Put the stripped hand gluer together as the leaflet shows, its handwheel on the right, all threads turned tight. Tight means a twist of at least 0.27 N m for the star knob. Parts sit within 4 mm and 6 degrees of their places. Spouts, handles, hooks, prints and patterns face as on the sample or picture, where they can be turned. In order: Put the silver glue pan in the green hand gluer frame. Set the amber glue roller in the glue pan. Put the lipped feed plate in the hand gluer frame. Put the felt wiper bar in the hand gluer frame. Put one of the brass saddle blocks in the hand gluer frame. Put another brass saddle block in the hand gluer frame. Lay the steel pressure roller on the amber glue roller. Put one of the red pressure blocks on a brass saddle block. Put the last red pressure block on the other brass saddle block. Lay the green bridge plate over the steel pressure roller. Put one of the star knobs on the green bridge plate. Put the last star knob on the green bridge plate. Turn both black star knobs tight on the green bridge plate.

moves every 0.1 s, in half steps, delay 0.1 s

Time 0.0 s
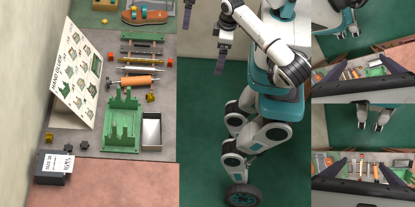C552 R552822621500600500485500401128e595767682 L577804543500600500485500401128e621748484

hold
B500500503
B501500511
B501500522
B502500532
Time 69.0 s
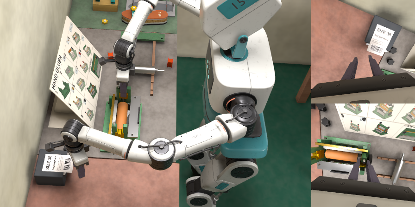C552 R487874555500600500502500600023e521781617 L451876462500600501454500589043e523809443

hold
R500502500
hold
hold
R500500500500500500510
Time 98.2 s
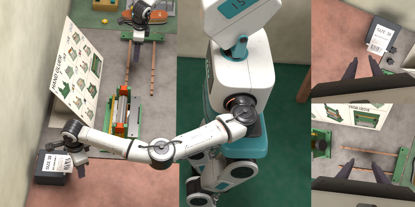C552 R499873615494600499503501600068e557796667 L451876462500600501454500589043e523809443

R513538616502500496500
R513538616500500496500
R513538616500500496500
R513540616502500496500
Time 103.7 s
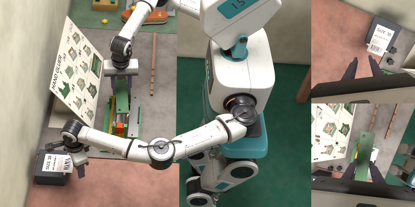C552 R485855536501600501600499504047e519780602 L450876462500600501454500589043e523808443

R494504459498514502500
R495506489500504502500
R498504504
hold
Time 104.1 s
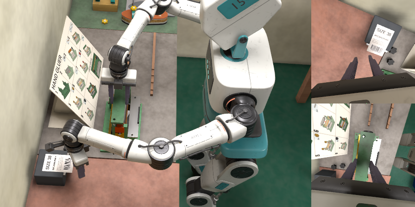C552 R484856531500600500600500497047e519781597 L450876462500600501454500589043e523808443

R500498502
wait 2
R500502500
R498508500
R498512500
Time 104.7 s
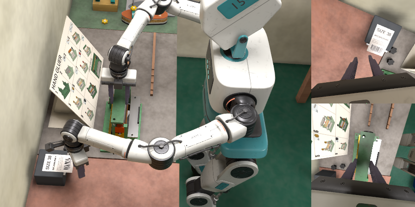C552 R484857531500600500600500497047e519781597 L450876462500600501454500589043e523808443

R500512500
R502508500
hold
hold
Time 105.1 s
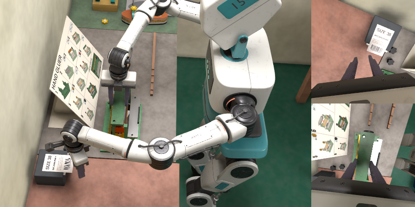C552 R484860531500600500600500497047e518782597 L450876462500600501454500589043e523808443

hold
R500504500
R500512500
R500516500
R500512498
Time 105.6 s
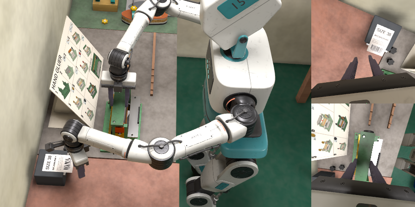C552 R484861531500600500600500497047e518783597 L450876462500600501454500589043e523808443

hold
R500500500
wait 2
R500502500500500500513
hold
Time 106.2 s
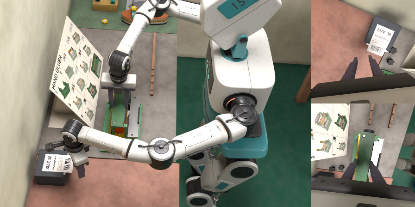C552 R484863530500600500600500497047e518784597 L450876462500600501454500589043e523808443

hold
hold
hold
hold
R502486502
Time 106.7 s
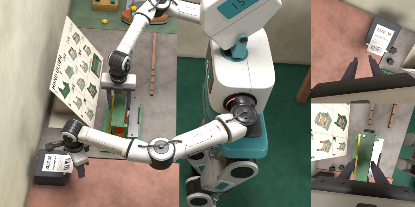C552 R484863531500600500600500497060e518784597 L451876462500600501454500589043e523808443

R500464502
R494450520500484500500
R487452551500460500500
R480466578500442500500
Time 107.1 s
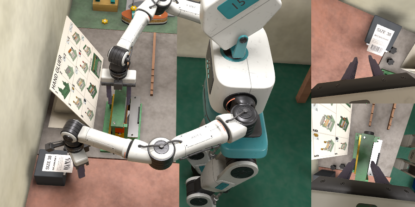C552 R483855534500600500600500507060e519780602 L451876462500600501454500589043e523808443

R475484592500432500500
R475498596500428498500
R477502594500426498500
R475500596500426500500 L493500511498500504500
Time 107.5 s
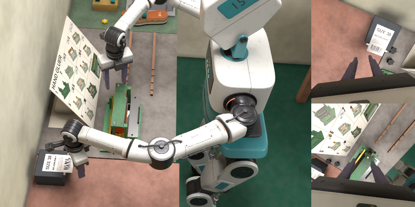C552 R479852552500600500587500550060e520782614 L451876462500600501454500589043e523808443

R475500596500426500500e518506560 L483500533493500513500
R475500596502426500500e519508554 L470500561488500523500
R475500594502428500500e519514552 L456500586483500531500
R475502594500428500500 L448500602480500536500
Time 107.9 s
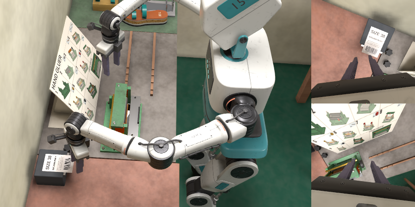C552 R473852573500600500546500589060e524784629 L447876469491599496454500589043e523808444

R475502596500426500500 L448498607480500540500
R477500596500426500500 L453516596480500536500
R475498596500426502500 L463548577485500529500
R478500582502436502500 L475566550492500519500
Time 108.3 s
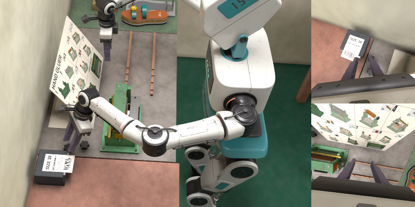C552 R468852595501600499492501600060e528788639 L436877492464591481454500589043e518809457

R484502559502454500500 L488560519497500510500
R491500533502472500500 L498540502
R497500514502488500500 L500518498
hold
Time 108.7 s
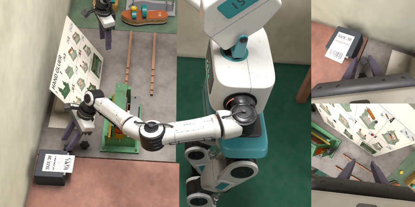C552 R464852608500600500456500590060e531790643 L432889498456587477454500589043e517815464

R500500498500500500500
hold
L500488500
L500466500
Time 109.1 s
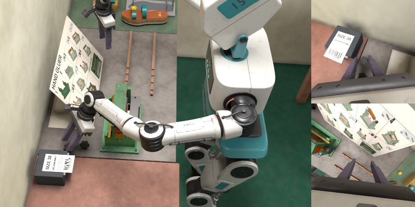C552 R464852609500600500455500589060e531790643 L433890498456587477454500589043e517816464

L508450501503494494500
L520442504507484487500
L533466507514470477511
L545510512523458468500
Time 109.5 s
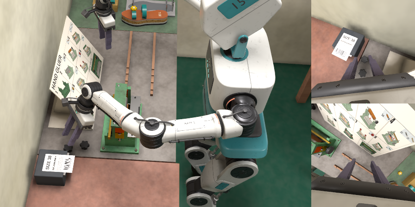C552 R465852609500600500455500589060e531790643 L435879499464590477446499584043e516811464

L553542515529454467500
L553554517533452469500
L545546514531458475500
L531532513522470482500
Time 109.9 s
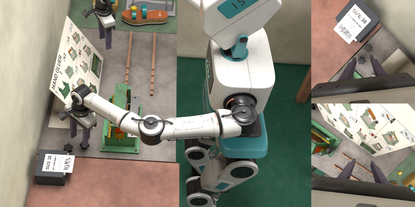C552 R464852609500600500455500589060e531790643 L447888502493599492420499560054e516814469

L517518508513482489500
L508508503
hold
hold
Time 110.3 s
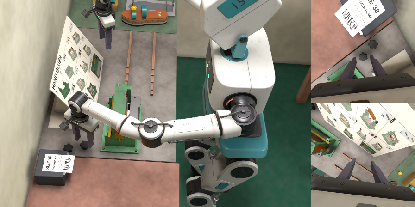C552 R464852609500600500455500589060e531790643 L450891504501600500414500550054e516818469

hold
L498520500
L498538500
L500538500
L500526500
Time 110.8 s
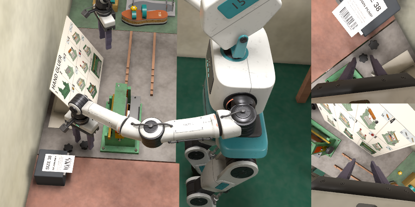C552 R464852609500600500455500589060e531790643 L450896503501600500414501551054e516820470

L500514500
hold
hold
L500500500500500500460
L498500500500500500460
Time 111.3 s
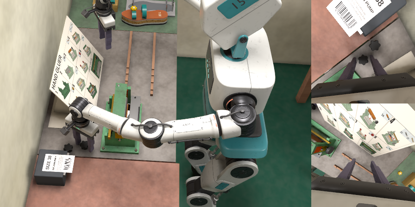C552 R464852609500600500455500589060e531790643 L450899503501600500414500551054e517821471

L500500500500500500460
hold
L500500500500500500461
hold
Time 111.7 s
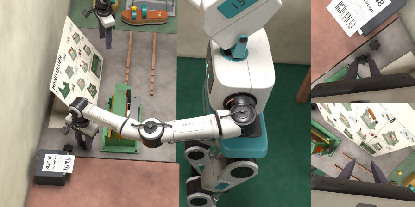C552 R464852609500600500455500589060e531790643 L450899503501600500414501551034e517821471

hold
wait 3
L500480500
L502458502
L510426517502508500500
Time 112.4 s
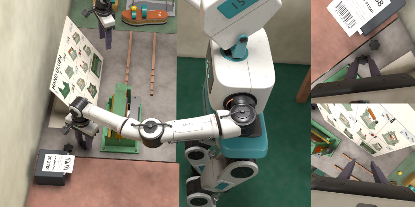C552 R464852609500600500455500589060e531790643 L450898504501600500414501551034e516821470

L525404537502520500500
L537404558500532500500
L549418577498540498500
L552424585498544498500
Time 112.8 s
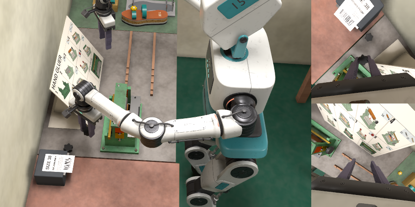C552 R465852609500600500455500589060e531790643 L455879511499600501422499563034e516812466

L552424585500544500500
L554426584502544498500
L554430586500546498500
L557446594500548500500
